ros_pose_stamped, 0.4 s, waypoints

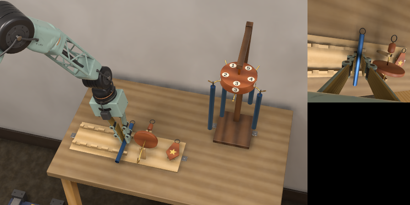R 751 -541 763, 0 -24 -97, 1 -97 24, 16. Camera -459 -1065 2414, 64 21 -74, 27 -96 -3
pose: {position: {x: 0.7512, y: -0.5413, z: 0.7630}, orientation: {x: 0.993, y: 0.003, z: 0.000, w: 0.120}}
gripper: {position: 0.0160}

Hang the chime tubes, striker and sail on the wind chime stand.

pose: {position: {x: 0.7464, y: -0.5447, z: 0.8362}, orientation: {x: 0.991, y: -0.008, z: 0.049, w: 0.128}}
gripper: {position: 0.0003}
